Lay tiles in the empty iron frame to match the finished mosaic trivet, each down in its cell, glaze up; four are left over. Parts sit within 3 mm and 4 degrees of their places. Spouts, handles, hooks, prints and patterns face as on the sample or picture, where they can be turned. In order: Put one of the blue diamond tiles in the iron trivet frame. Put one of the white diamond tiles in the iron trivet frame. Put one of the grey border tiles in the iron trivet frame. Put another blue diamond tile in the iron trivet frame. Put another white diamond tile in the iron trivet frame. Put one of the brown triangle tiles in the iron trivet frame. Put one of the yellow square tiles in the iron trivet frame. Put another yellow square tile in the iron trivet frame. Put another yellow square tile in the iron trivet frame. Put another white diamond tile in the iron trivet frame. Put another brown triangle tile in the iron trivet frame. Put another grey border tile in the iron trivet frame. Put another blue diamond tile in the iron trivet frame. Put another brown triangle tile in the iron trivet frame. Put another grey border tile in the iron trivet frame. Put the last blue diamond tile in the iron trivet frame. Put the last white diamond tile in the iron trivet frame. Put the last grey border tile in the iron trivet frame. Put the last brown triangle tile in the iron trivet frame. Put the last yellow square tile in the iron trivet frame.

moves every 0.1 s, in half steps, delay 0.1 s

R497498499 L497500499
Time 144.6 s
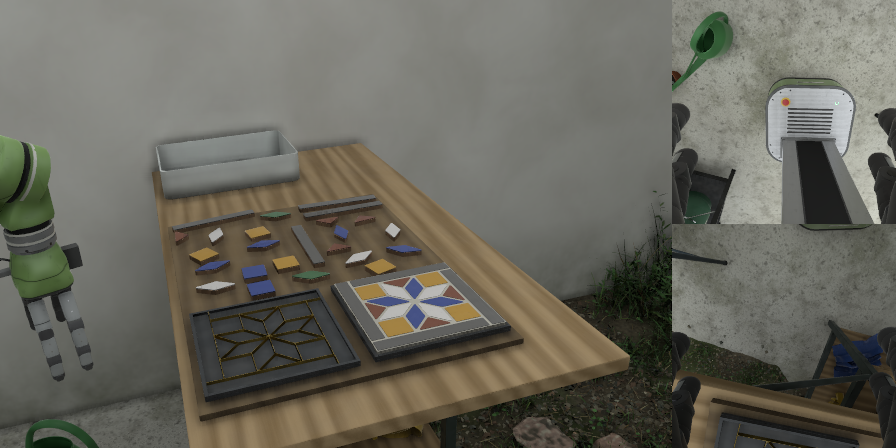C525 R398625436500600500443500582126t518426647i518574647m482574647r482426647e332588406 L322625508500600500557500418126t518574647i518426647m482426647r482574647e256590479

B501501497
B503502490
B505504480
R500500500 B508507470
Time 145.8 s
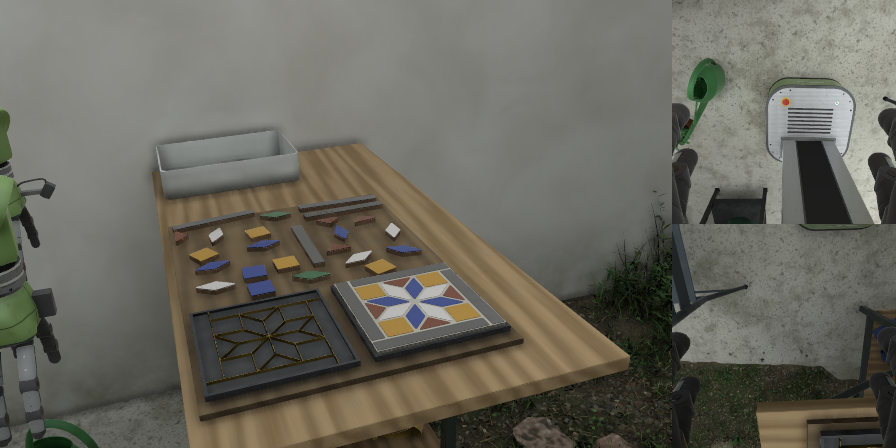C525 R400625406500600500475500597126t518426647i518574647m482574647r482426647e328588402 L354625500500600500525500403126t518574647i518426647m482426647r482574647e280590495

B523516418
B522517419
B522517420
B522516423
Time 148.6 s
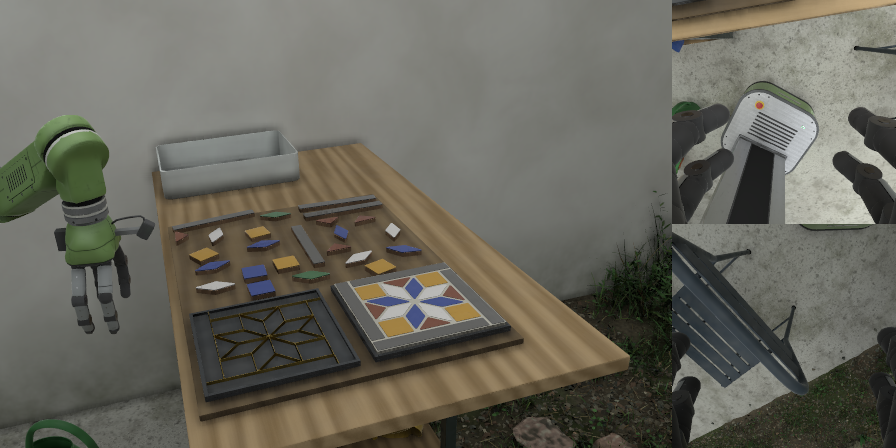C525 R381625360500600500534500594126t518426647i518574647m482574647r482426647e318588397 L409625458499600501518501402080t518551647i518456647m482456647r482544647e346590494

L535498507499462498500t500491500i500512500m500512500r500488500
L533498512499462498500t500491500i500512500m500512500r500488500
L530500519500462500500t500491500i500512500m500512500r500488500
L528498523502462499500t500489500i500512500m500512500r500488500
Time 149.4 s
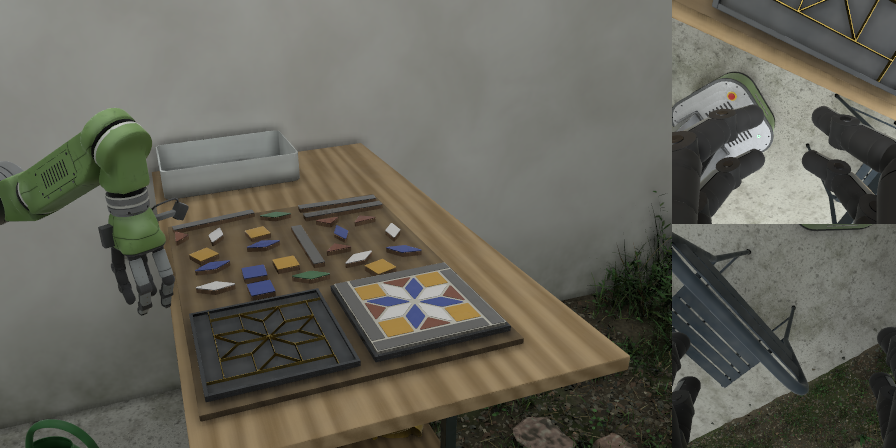C525 R381625360500600500534500594126t518426647i518574647m482574647r482426647e318588397 L422625465500600500568500427030t518525647i518479647m482479647r482521647e355590492

L517500534500462500500t500495500i500500499m500500499r500500499
L514500534500462500500t500492498i500507497m500507497r500493497
L512498535502462499500t500501502i500491503m500491503r500509503
L510498536502462499500
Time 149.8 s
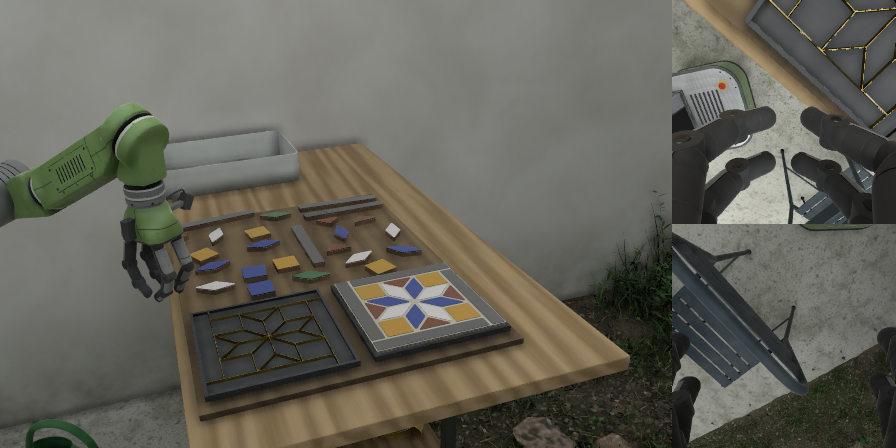C525 R381625360500600500534500594126t518426647i518574647m482574647r482426647e318588397 L425625472499600500586500449014t518518645i518488644m482488644r482513644e357590493

L511498538500462500500
L510498536500462500500
L509498537502462499500
L507500538502462499500
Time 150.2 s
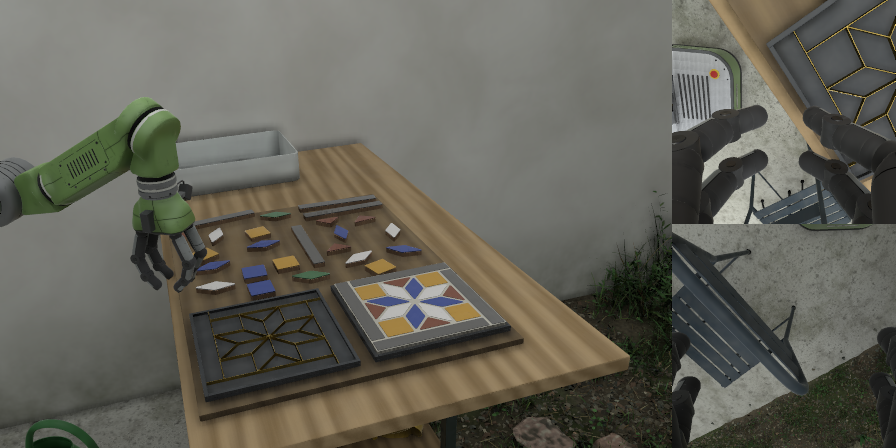C525 R381625360500600500534500594126t518426647i518574647m482574647r482426647e318588397 L428625480500600500597500475024t518520647i518480646m482480646r482520646e358590495

L506500536500462500500
L504498537500462500500
L504498537500462500500
L503498538500462500500
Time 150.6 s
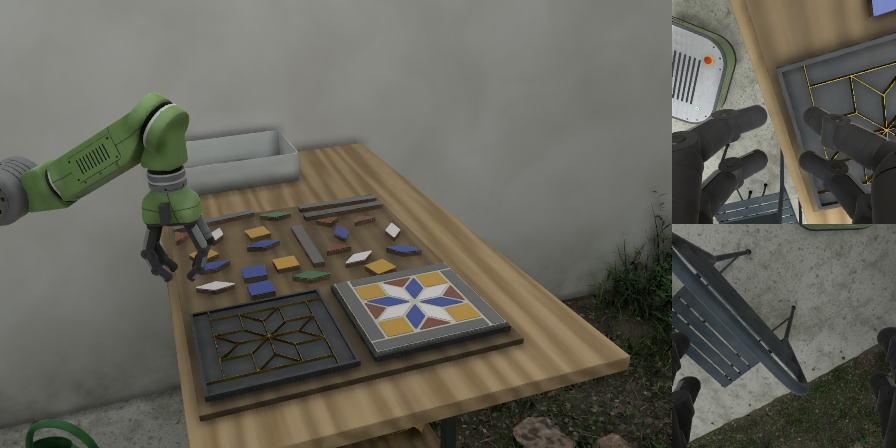C525 R381625360500600500534500594126t518426647i518574647m482574647r482426647e318588397 L430625489500600500600500507024t518520647i518480646m482480646r482520646e359590497

L503500538502462499500
L503500538502462499500
L504498537500462500500
L504498537500462500500
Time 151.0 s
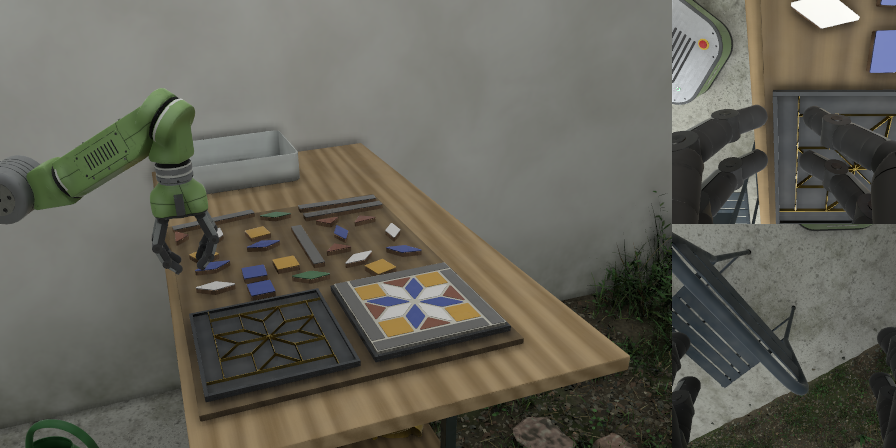C525 R381625360500600500534500594126t518426647i518574647m482574647r482426647e318588397 L431625496500600500595500532024t518520647i518480646m482480646r482520646e359590499

L504498537500462500500
L503500538500462500500
L500500538502462499500
L500498538502462499500
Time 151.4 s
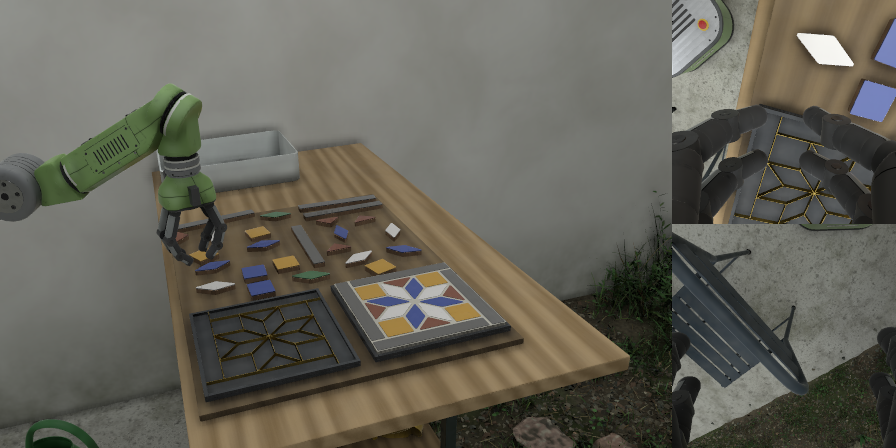C525 R381625360500600500534500594126t518426647i518574647m482574647r482426647e318588397 L432625504500600499582501557024t518520647i518480646m482480646r482520646e360590501

L500498538500462500500
L498498539500462500500
L497498537500462500500e501492509
L497498537500462500500
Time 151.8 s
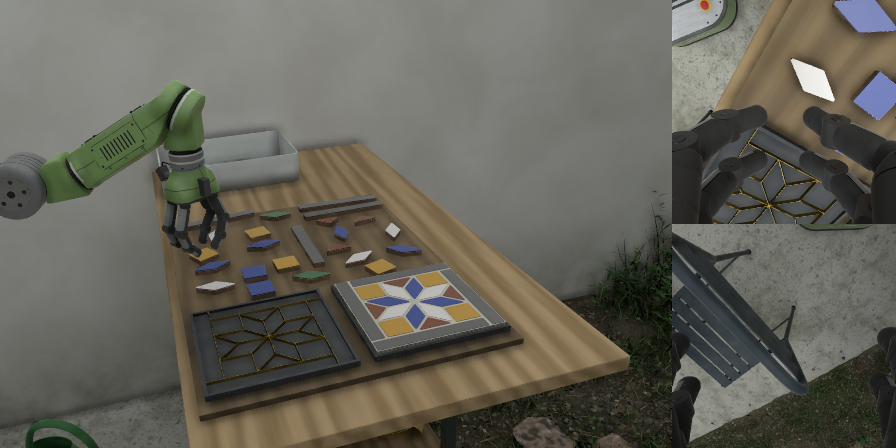C525 R381625360500600500534500594126t518426647i518574647m482574647r482426647e318588397 L432625512500600500562500578024t518520647i518480646m482480646r482520646e361590503

Re502502499 L495500538500462500500e501494509
L495500538502462499500e502498511
L494498536500462500500
L493498537500460500500
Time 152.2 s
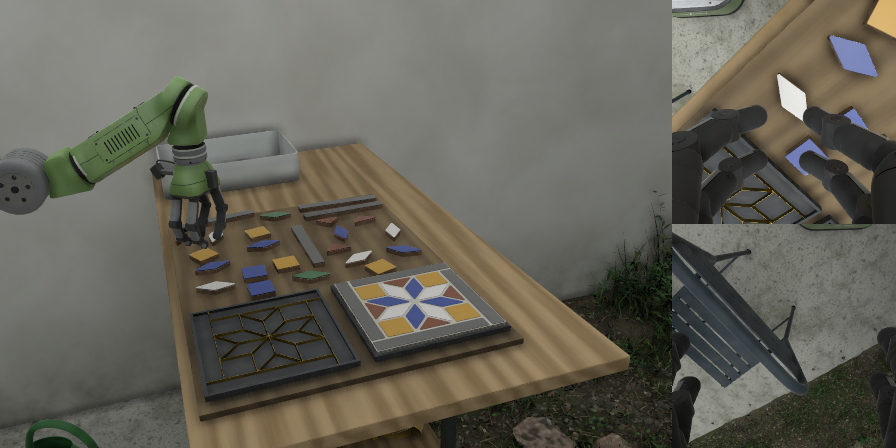C525 R381625360500600500534500594126t518426647i518574647m482574647r482426647e318588397 L431625521500600499535501594024t518520647i518480646m482480646r482520646e361589506

L493502537500460500500
L493508537500462500500
L491516539501462502500
L490522537501462502500
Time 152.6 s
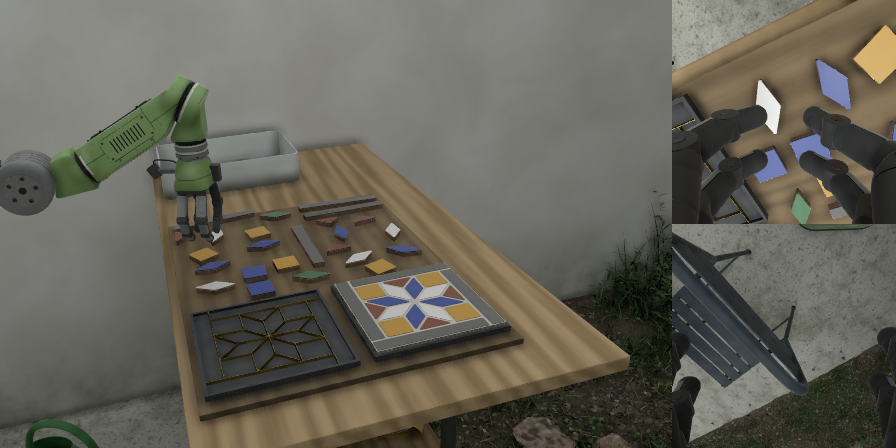C525 R381625360500600500534500594126t518426647i518574647m482574647r482426647e318588397 L430626528500600499510501600024t518520647i518480646m482480646r482520646e361591508

L489528535502462499500
L489532535502462499500
L487534536500462500500
L487534536500462500500
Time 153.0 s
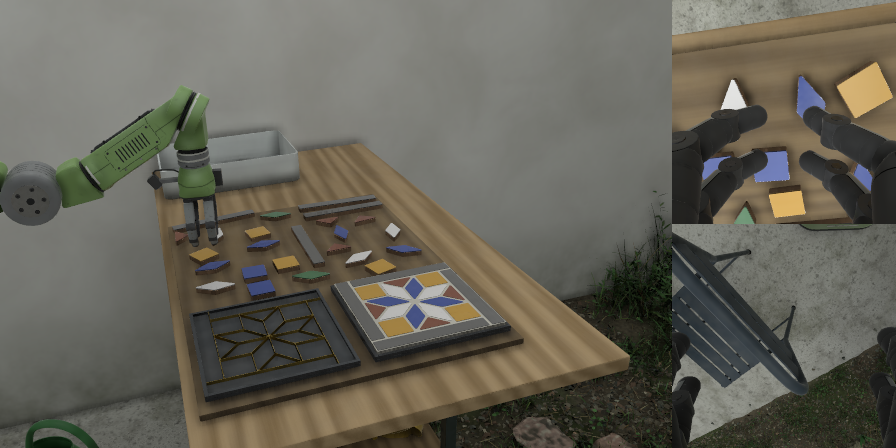C525 R381625360500600500534500594126t518426647i518574647m482574647r482426647e318588397 L428633536500600500481500598024t518520647i518480646m482480646r482520646e361597510

L488532533500462500500
L489526528500464500500
L491516520502470499500
L491510512502478499500
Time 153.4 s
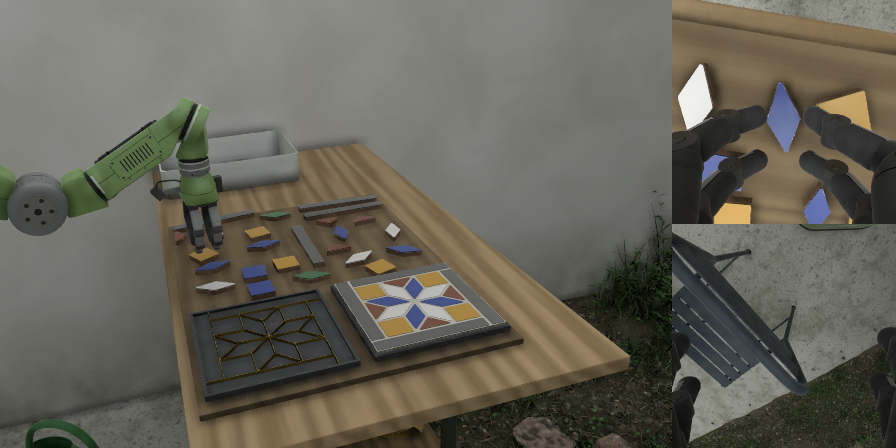C525 R381625360500600500534500594126t518426647i518574647m482574647r482426647e318588397 L426640542500600499455501589024t518520647i518480646m482480646r482520646e361603513

L494504506500488500500
hold
hold
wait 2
L497498499
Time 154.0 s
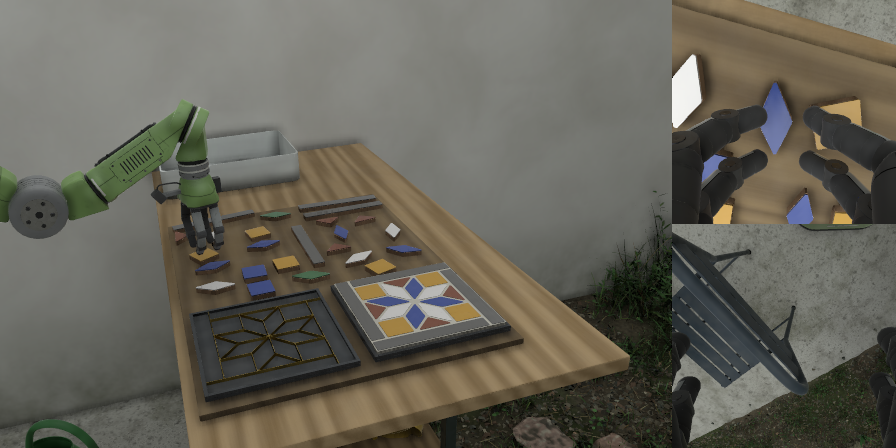C525 R381625360500600500534500594126t518426647i518574647m482574647r482426647e318588397 L426640544500600500449500586024t518520647i518480646m482480646r482520646e361604513

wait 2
L502506499
L508516498
L511524495e506508499
L511530495
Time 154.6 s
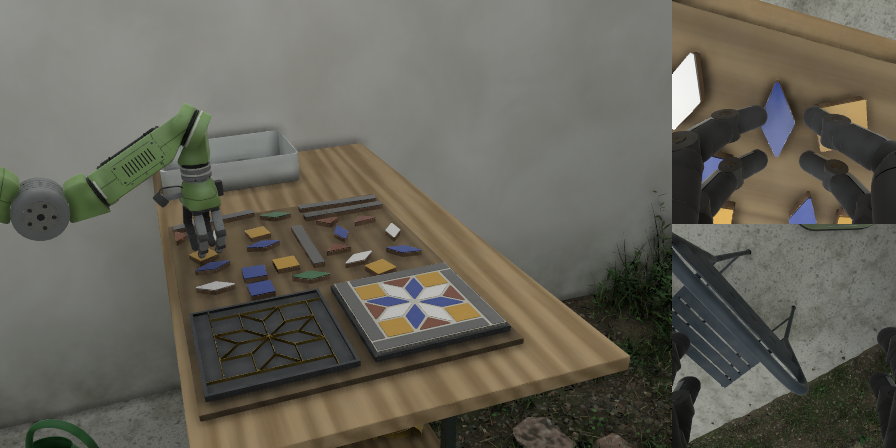C525 R381625360500600500534500594126t518426647i518574647m482574647r482426647e318588397 L427643543500600500449500586024t518520647i518480646m482480646r482520646e361605513

L508532498
L504528500
L500522500
L497514499
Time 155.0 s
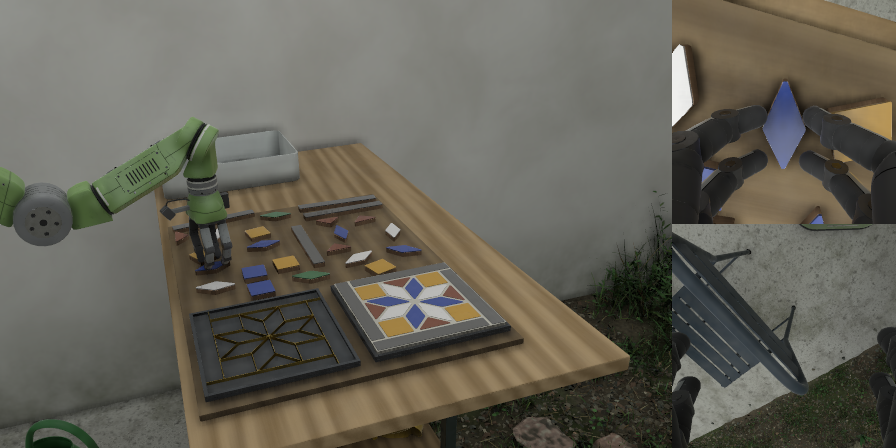C525 R381625360500600500534500594126t518426647i518574647m482574647r482426647e318588397 L429650543500600499449500586024t518520647i518480646m482480646r482520646e362608513

L496508498
L497500499
hold
hold
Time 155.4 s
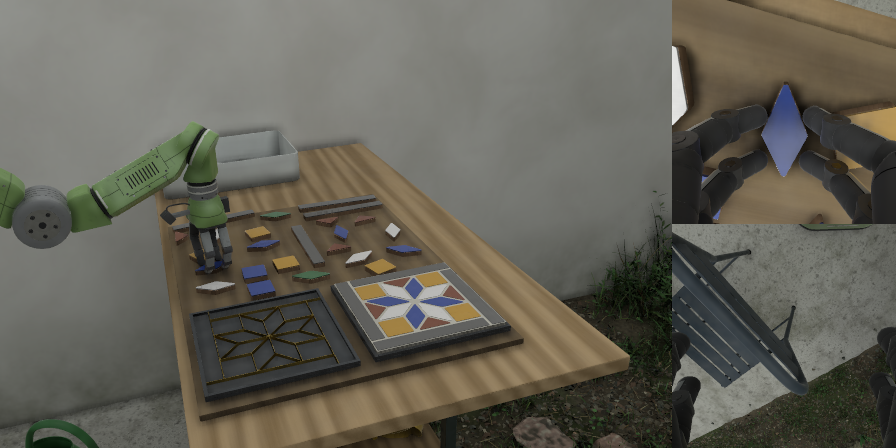C525 R381625360500600500534500594126t518426647i518574647m482574647r482426647e318588397 L429651543500600500449500586024t518520647i518480646m482480646r482520646e361609513

Lt500496499i500502500m500502500r500498500
Lt500494499i500504500m500504500r500496500
Lt500495500i500504500m500504500r500496500
Lt500496500i500504500m500504500r500496500
Lt500501500i500499500m500504500r500496500
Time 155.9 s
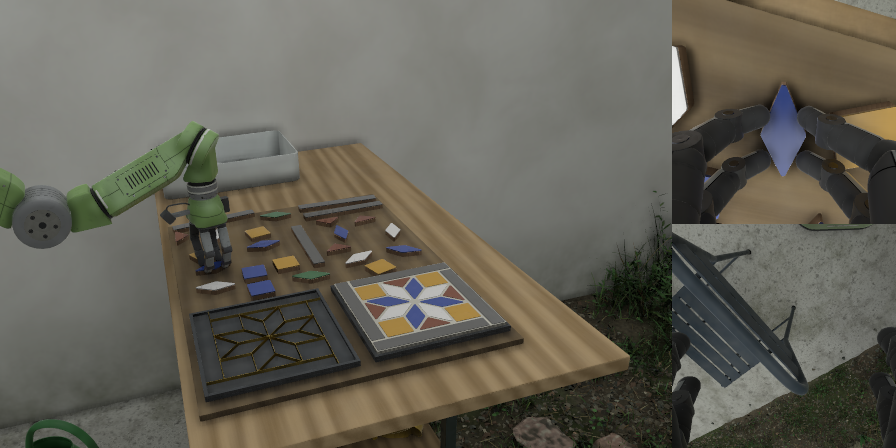C525 R381625360500600500534500594126t518426647i518574647m482574647r482426647e318588397 L429651543500600500449500586018t518516646i518482647m482483646r482517646e361609513

Li500499500m500505500r500495500
Lt500493498i500510497m500508497r500492497
Lt500492498
Lm500508496
Lm500506498
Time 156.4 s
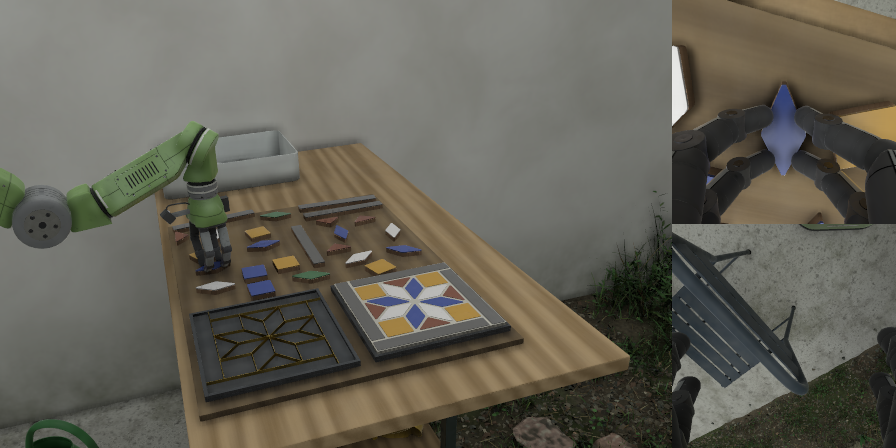C525 R381625360500600500534500594126t518426647i518574647m482574647r482426647e318588397 L429651543500600500449500586012t518514646i518485646m482487646r482513646e361609513

Lt500496498i500508497m500507497r500493497
Lt500496498i500509496m500508497r500492497
Lt500495498i500510496m500509496r500491496
Lt500494498i500512496m500510496r500489496
L497498499t500493497i500513495m500512495r500488495
L498480501t500492497i500514494m500513494r500487494
L499460498500502500500t500491496i500516493m500514494r500485493
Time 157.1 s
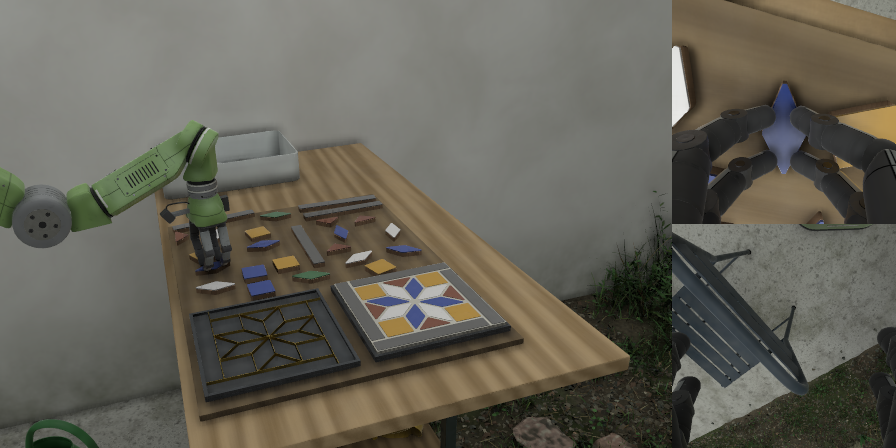C525 R381625360500600500534500594126t518426647i518574647m482574647r482426647e318588397 L429650543500600500449500586009t519511645i518486646m482488645r482513646e361609513

L502456492500510500500t500490496i500517492m500515493r500484493
L505464481500520500500t500490495i500518492m500517492r500483492
L512476467500528500500t500489495i500519491m500518492r500481491
L519484455500534500500t500488494i500520490m500519491r500480490
